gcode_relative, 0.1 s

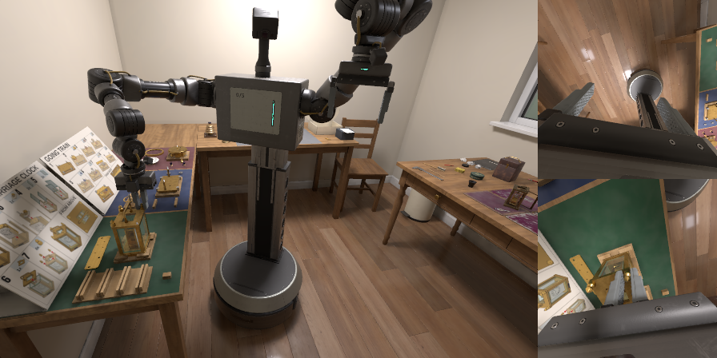R 527 -259 152, 0 1 -100, -42 91 1, 13. L 424 375 514, 0 0 -100, 0 -100 0, 110. Base. Camera 1091 357 647, -85 -25 -46, -31 95 5

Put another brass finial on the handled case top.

T1 G91 G1 X0.0 Y0.0 Z0.0 A-0.2 B0.0 C-10.8 S27.9
